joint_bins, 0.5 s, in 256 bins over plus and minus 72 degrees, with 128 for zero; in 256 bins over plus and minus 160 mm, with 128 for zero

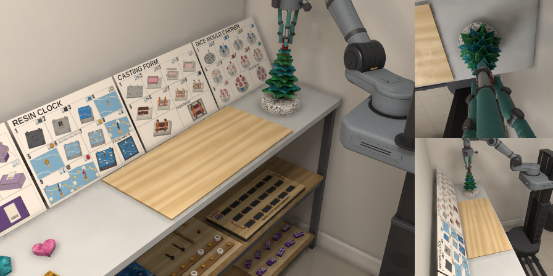R joints 23 4 45 51 -31 101 -92, 617 -269 294, 0 1 -100, 55 -83 0, 28. Torso joints 902. Base. Camera -409 1508 1075, 53 -67 -52, -78 -63 1

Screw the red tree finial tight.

117 143 129 126 128 129 194 37 128 128 128 128
